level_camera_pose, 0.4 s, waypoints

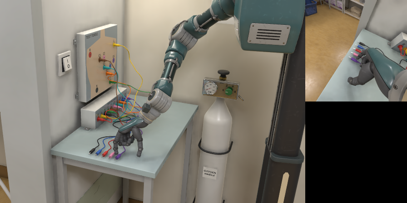R -64 634 1127, -2 94 -35, -96 8 26, 48, tips 15 4 124, 15 90 125, 7 43 74, -10 40 66, -22 39 60. Base. Camera 656, 2 36 93, 100 -4 0
R484658532498594465404508526048t500500500i500500500m500500500r500500500l500500500 B500500500

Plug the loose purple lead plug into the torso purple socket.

R484659532498594465404508527031t500514499i501486499m500500498r500500498l501500498
